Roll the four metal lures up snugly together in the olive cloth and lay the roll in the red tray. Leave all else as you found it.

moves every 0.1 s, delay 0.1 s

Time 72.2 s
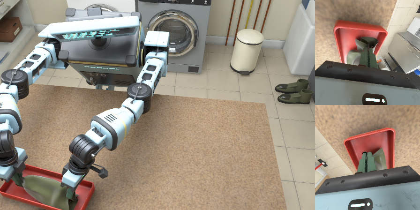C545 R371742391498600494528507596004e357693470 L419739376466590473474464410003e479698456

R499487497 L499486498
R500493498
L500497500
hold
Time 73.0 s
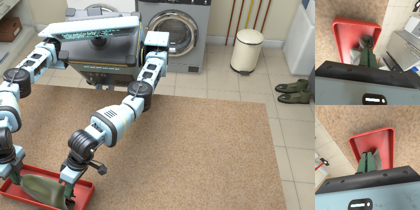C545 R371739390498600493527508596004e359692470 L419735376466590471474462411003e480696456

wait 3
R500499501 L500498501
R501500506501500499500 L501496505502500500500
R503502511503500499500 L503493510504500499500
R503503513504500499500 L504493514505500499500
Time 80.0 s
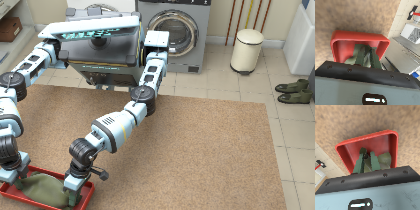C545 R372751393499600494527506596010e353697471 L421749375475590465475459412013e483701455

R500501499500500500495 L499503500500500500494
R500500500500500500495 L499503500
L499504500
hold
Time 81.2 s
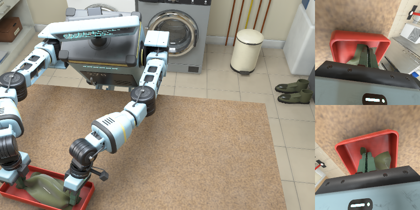C545 R372751393499600494527506596003e353698471 L421750375474590465475458413005e483702455

hold
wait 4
L499503500
R500498500 L498499501
R500496500e500493501 L498494501
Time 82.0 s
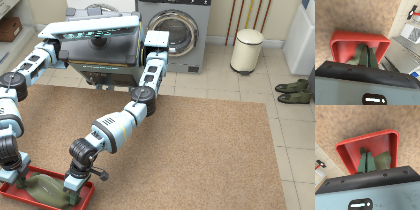C545 R372752393499600494527506596003e353697470 L421750375474590465475458412005e483702455

R499494499 L498490502
R499492500 L498487502501500500495
R500488500 L499483503502500500500
R500486500 L500479504503500499500
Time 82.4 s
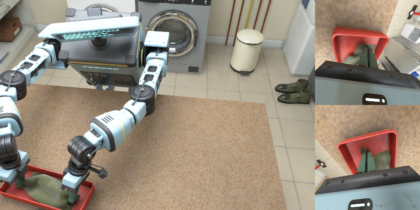C545 R372749393499600495527506596003e354695471 L420745376475590466475460412003e482699455

R501485500 L502477503503500499500
R500485500 L501477504503500499500
R500486500 L501478504503500499500
R500488500 L501481503
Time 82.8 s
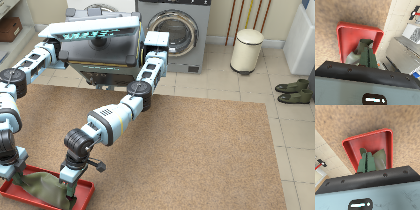C545 R372742393499600494528506596003e355692471 L420736377476592470474464410003e477694457

R500492500 L500488502501500500500
hold
R500499500
hold
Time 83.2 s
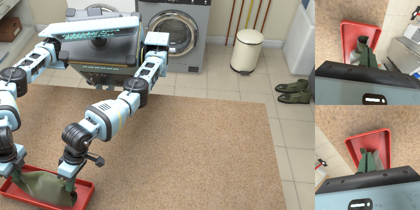C545 R372740393499600495527506596003e355691471 L420732378476593472474466410003e476693457

hold
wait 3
R500498500 L501499500
R500495501 L501495500
R500491501500501501500 L501491501501500500500
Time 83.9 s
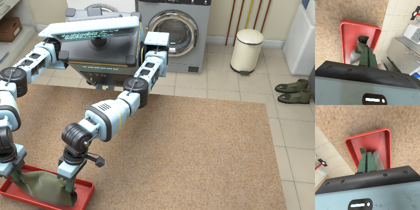C545 R372740393499600495527506596003e356691471 L421732378476593471474466410003e476692457

R500489502 L500489501
R501490502 L500489501501500500500
R500493501 L500492501501500500500
hold
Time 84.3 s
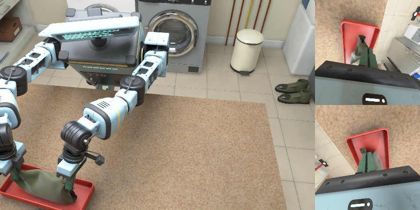C545 R372736393498600495528506596003e356689471 L421728378477593473474467409003e471690459

hold
hold
hold
R500499501
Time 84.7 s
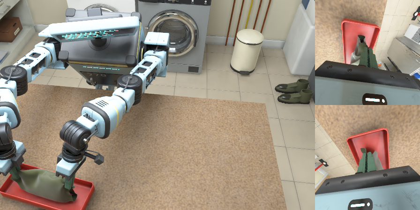C545 R372736393498600495528506596003e356689471 L421728378477594473474468409003e470690460

hold
hold
hold
hold
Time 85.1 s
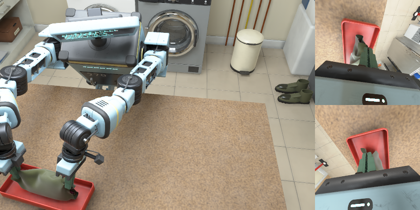C545 R372736393498600495528506596003e356689471 L421728378477594473474468409003e470690460

hold
hold
hold
hold
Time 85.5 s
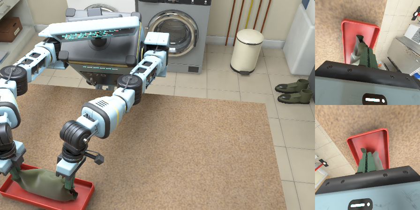C545 R372736393498600495528506596003e356689471 L421728378477594473474468409003e470690460

hold
hold
hold
hold
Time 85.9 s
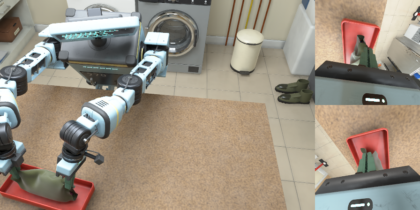C545 R372736393498600495528506596003e356689471 L421728378477594473474468409003e470690460

hold
hold
hold
hold
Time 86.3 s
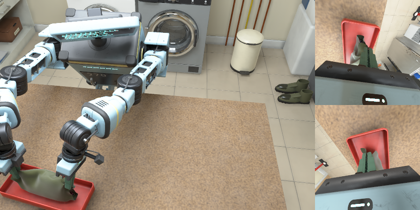C545 R372736393498600495528506596003e356689471 L421728378477594473474468409003e470690460

hold
hold
R501492504499500500500 L501492503499500500500
R502485507 L502485507498500501500e529489493
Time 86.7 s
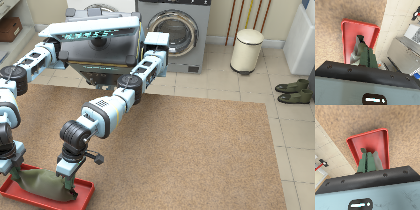C545 R372736393498600495528506596003e355689471 L421728378477594473474468409003e472690459

R502480509 L504479510497500501500
R503479511 L504478512498500501500
R504480512 L504478513
R506483515500499500500e488484508 L506482516499500501500
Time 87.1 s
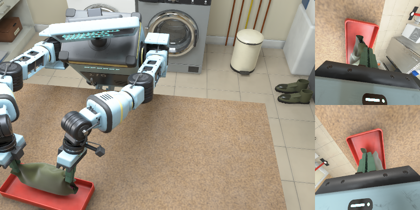C545 R373728397497600494528507596003e350684474 L422720382477593470474464410003e484684457

R510489521500498500500e481487510 L511488523499499501500
R515494528500498499500e475491512 L516494531501498501500
R517498532501498499500e476494512 L519498537503497500500
R517499533501497500500e481494510 L519498539504497499500
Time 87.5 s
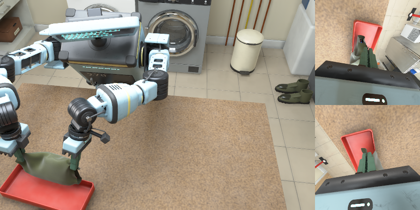C545 R378724407498600493526507596003e341679478 L427716393477592469476464410003e502681458

R517500534501497500500e483494510 L518499539506498499500
R517500534501498499500e485495509 L517500539507498499500
R515502534502498499500e486497509 L516501539507497499500
R514503534502497499500e488497508 L515503539507497499500
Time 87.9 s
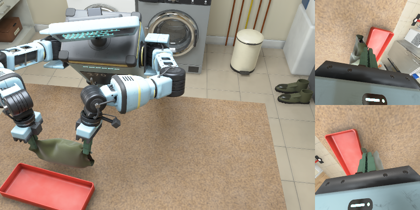C545 R385725421498600494522506597003e334677483 L435717409480595476479471406003e514679460

R514504535502497499500 L514504540507498499500
R514505535 L514504540507498499500
R513505536502498500500 L514504540507498499500
R513505535502497500500 L513505539508498499500e518498507
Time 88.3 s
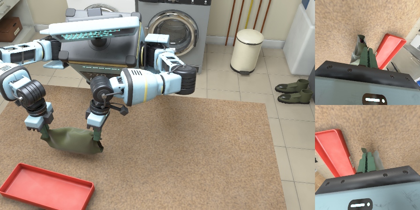C545 R391727436499600496519504598003e330677485 L441719426482597484482481404003e524680462

R513505535502498499500 L513505540508498499500
R513505535502498499500e495496505 L513505540507498499500
R513505535e497496504 L513505539507497499500
R512505534501498500500e498497503 L513505538507497499500
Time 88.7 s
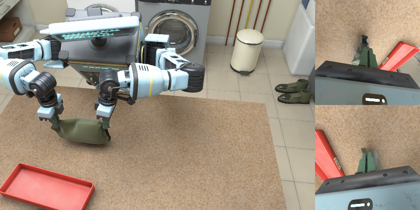C545 R396730451499600498515502599003e328676487 L446722443484599493485491402003e531679465

R511506530501498500500e499497502 L511506534506498500500
R509508524501498500500 L509507528505499500500
R506510516 L506509518
R503511508501499499500 L503511509502500500500
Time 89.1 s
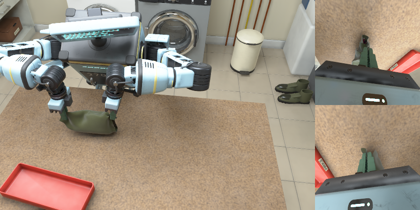C545 R401734463499600499513501599003e328676487 L451726456485599500488498401003e536681467

R501512503 L501512503
R500513501 L500512501
R500513502 L500512502
R500512504 L501514503
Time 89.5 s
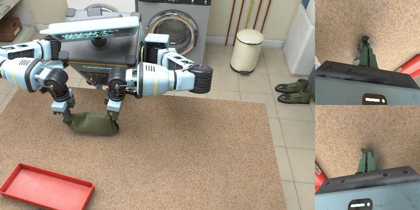C545 R401739464500600500512500599003e327679486 L451731458485599501488500401003e537684467

R501511506 L501515506e503502501
R501511508 L501515508e504502501
R501510510 L501515510
R501509509 L501516509
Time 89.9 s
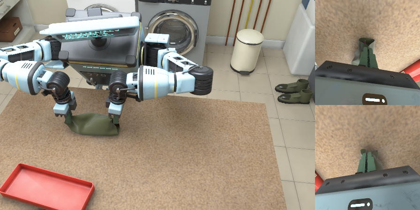C545 R402744467500600500512500599003e327680486 L452737461485599501488499401003e538686467

R501510504 L501516504
R500510498 L500515498
R499509495 L499514495
R499508494 L499512494
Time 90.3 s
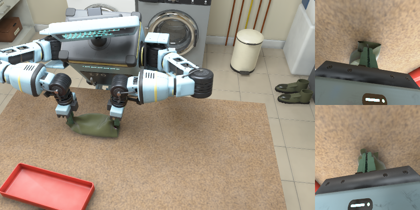C545 R402748468500600500512500599003e327683485 L452744462485599501488500401003e538689466

R499505496 L500507496
L500503498500499500500
L500500500
hold
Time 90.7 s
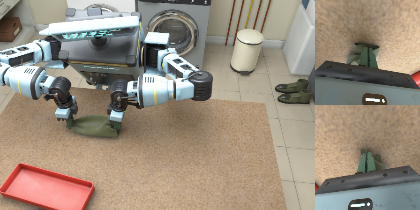C545 R402750467500600500512500599003e327684485 L452747460485599501488500401003e538690466

hold
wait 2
R500499500
hold
hold
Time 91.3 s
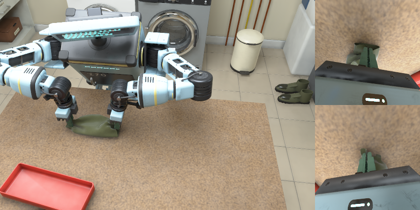C545 R402750467500600500512500599003e327684485 L452747460485599501489500401003e538690466

hold
R500500500500500500527 L500500500500500500527
hold
hold
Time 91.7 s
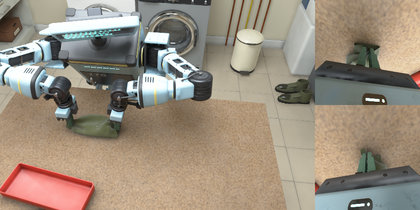C545 R402750467500600500512500599017e327684485 L452747460485599501488500401024e538690466

hold
hold
hold
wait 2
R499496500e500495502 L501496499
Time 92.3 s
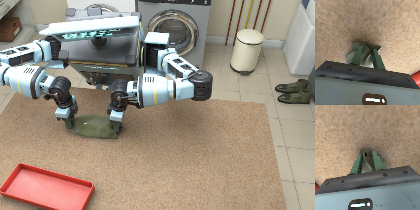C545 R402750467500600500512500599030e327684485 L452747460485599501489500401030e538690466

R496490501e498491505 L504490499
R495483501 L506483499
R494478501 L506479500
R496479500500493500510 L503480499500507500510
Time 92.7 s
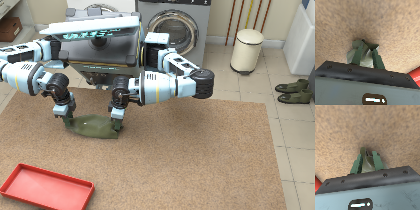C545 R400743467500600499512501599030e325680487 L454740460485599501489500401030e540688467

R499483498500482500500 L500484498499519499500e496492500
R502488495500471500500 L497490497498530498500e491495496
R504493495501465500500 L495495496497535497500e488499493
R505496495500463500500 L495499496497537497500e486502492
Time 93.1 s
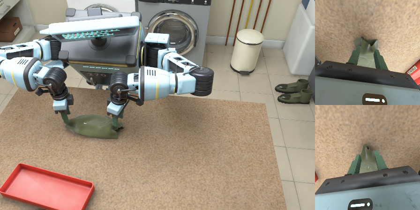C545 R400737466500600500474500597040e325679487 L453735459489599504452498412040e537686466

R505497495500462500500 L495500496496538498500e488503493
R505497494500461500500 L495500496497538498500e487503493
R505497494500461500500 L494500496497539498500e487503493
R505497495500462500500 L494500496497539497500e487503493
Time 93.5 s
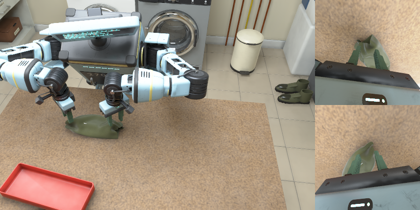C545 R402736463500600500425500567040e328682485 L451735457495600504412497453040e531687463

R505497495500462500500 L494499496496538498500e488500495
R504497495500464500500 L495499496497535498500
R504498496500469500500e505503496 L496500496498530498500
R503498497499479500500 L497500497498521499500
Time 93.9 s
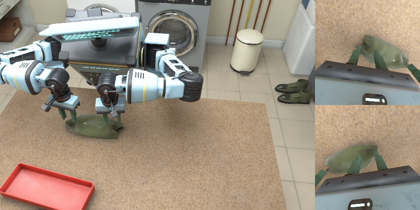C545 R404735461500600500402500520040e330684483 L448735455499600501400499503040e526688461

L499500499499510499500
R500500500500498500500
hold
hold
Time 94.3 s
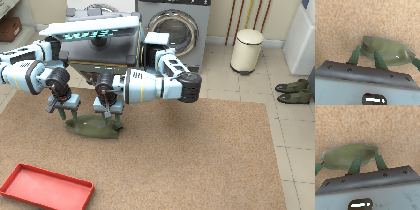C545 R404735461500600500401500512040e330684483 L448735455500600500401500512040e526688461

B495500500
B483500499
B469501499
B459501498
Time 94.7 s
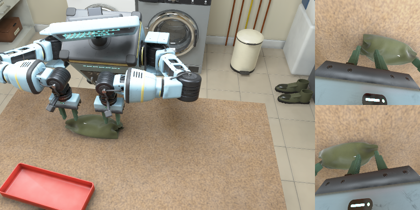C545 R405735467500600500401500512040e331684489 L449735461500600501401500512040e526688467

B460500498
B471500499
hold
hold
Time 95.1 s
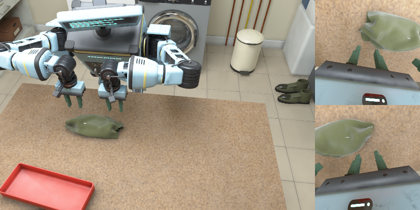C545 R406734481500600499401500513040e332684502 L450734475500600500401500512040e527688479

hold
hold
L500499502
hold
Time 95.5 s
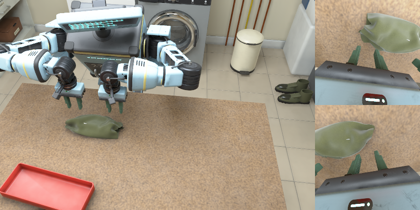C545 R406734480500600500401500513040e332684501 L450735474500600500401500512040e527688478

hold
hold
hold
R501502500 L500502500
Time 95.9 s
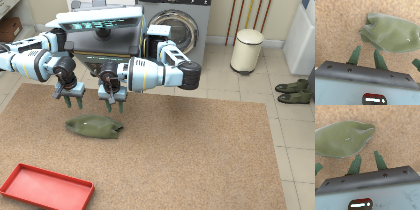C545 R406735480500600500401500513040e332684501 L450735474500600500401500512040e527688479

R507510498 L498510499
R512519496500499500500 L496518498
R514522495 L496521498500499500500
R512522496 L496521499
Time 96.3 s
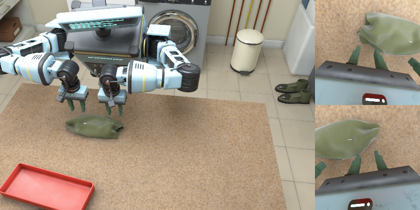C545 R410741478500600500401500512040e336688498 L449741473500600500401500512040e526691477

R507521498 L498521500
R501522500 L500522500
R500522500 L500521499
R500520500 L500520500
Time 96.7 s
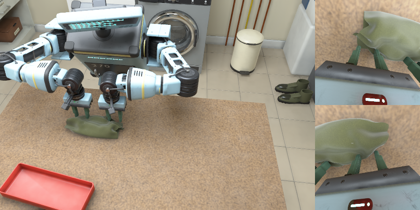C545 R412750478500600500401500512040e337693497 L448751473500600500401500512040e526697477

R500514500 L500514500
R500508500 L500508500
R499507501 L500506500
R499506500
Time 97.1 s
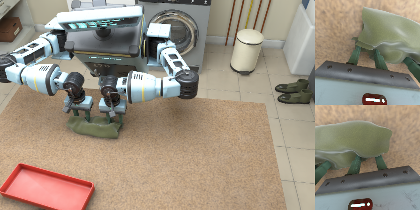C545 R412753478501600499401501512040e337695496 L448753473500600499401500511040e526699476

R499505500 L500505500
R499505501502500501492 L500505500501500500492
R500505500 L499505500
R501505500501500501490 L498504500501501500490
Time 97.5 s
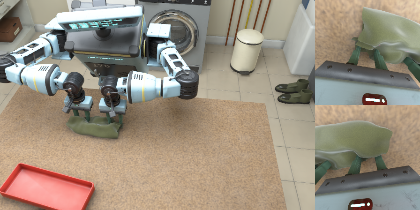C545 R413753478501600499401501512032e337695496 L448753473499600499401499511033e526699476

R501505500501500502491 L498504500501501499490
R500505500501500502490 L498505500500500499490
R500505500 L498505500500500500492
R500505500501500501490 L498504500501500500490
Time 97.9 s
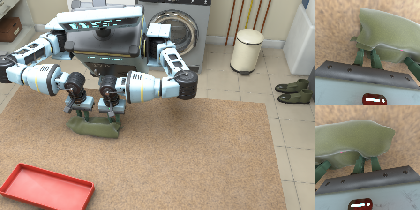C545 R414753478501600499401501512019e338695496 L447753473500600499401500512016e525699476

R501505499 L498504500
R500505499501500501494 L498505500501500499494
R500505499501500501494 L498505500500500500494
R500505499 L499505500
